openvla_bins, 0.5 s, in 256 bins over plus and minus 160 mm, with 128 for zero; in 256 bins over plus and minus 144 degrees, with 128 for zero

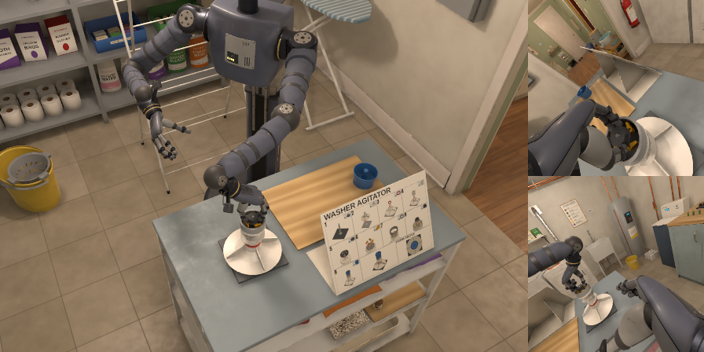R -286 -117 1688, 83 53 17, -30 70 -65, 96, tips 15 -12 123, 21 106 124, 4 106 125, -13 107 122, -28 104 102. L -38 131 1576, -1 68 74, -98 15 -16, 29, tips 16 -27 124, 24 -70 126, 6 -70 125, -10 -40 60, -21 -40 54. Base. Camera 1455, 2 -68 -73

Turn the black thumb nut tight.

128 128 128 128 128 128 255 128 128 128 128 128 128 128 128 128 128 128 128 128 128 128 128 129 128 127 157 159 36 129 129 128 128 129 128 128 128 128 128 127 127 128 127 126 128 128 128
